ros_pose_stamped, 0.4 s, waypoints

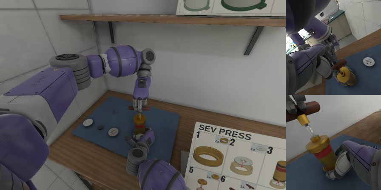R 439 271 27, 41 72 -56, 87 -49 1, 39, tips 15 11 124, 15 84 125, 7 45 62, -10 43 55. L 442 279 203, 1 -1 -100, 91 41 0, 15, tips 16 -31 124, 24 -63 125, 5 -61 125, -11 -43 56. Base. Camera 109 47 572, 68 43 -59, 54 -84 0
right_pose: {position: {x: 0.4390, y: 0.2713, z: 0.0269}, orientation: {x: -0.760, y: -0.449, z: -0.406, w: 0.236}}
right_gripper: {position: 0.0390}
right_thumb: {thumb_x: 0.0154, thumb_y: 0.0106, thumb_z: 0.1244}
right_index: {index_x: 0.0154, index_y: 0.0842, index_z: 0.1254}
right_middle: {middle_x: 0.0065, middle_y: 0.0452, middle_z: 0.0624}
right_ring: {ring_x: -0.0100, ring_y: 0.0429, ring_z: 0.0554}
left_pose: {position: {x: 0.4424, y: 0.2786, z: 0.2035}, orientation: {x: 0.543, y: 0.840, z: -0.001, w: 0.005}}
left_gripper: {position: 0.0154}
left_thumb: {thumb_x: 0.0161, thumb_y: -0.0314, thumb_z: 0.1236}
left_index: {index_x: 0.0235, index_y: -0.0625, index_z: 0.1250}
left_middle: {middle_x: 0.0051, middle_y: -0.0610, middle_z: 0.1249}
left_ring: {ring_x: -0.0108, ring_y: -0.0434, ring_z: 0.0555}
base: {forward: 0.0000, left: 0.0000, turn_left: 0.000}

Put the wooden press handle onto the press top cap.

right_pose: {position: {x: 0.4392, y: 0.2712, z: 0.0269}, orientation: {x: -0.760, y: -0.449, z: -0.407, w: 0.235}}
right_gripper: {position: 0.0243}
right_thumb: {thumb_x: 0.0157, thumb_y: 0.0366, thumb_z: 0.1204}
right_index: {index_x: 0.0176, index_y: 0.0583, index_z: 0.1214}
right_middle: {middle_x: 0.0065, middle_y: 0.0444, middle_z: 0.0629}
right_ring: {ring_x: -0.0100, ring_y: 0.0430, ring_z: 0.0554}
left_pose: {position: {x: 0.4418, y: 0.2783, z: 0.2019}, orientation: {x: 0.539, y: 0.842, z: 0.001, w: 0.001}}
left_gripper: {position: 0.0174}
left_thumb: {thumb_x: 0.0160, thumb_y: -0.0298, thumb_z: 0.1238}
left_index: {index_x: 0.0236, index_y: -0.0642, index_z: 0.1252}
left_middle: {middle_x: 0.0052, middle_y: -0.0623, middle_z: 0.1250}
left_ring: {ring_x: -0.0108, ring_y: -0.0435, ring_z: 0.0556}
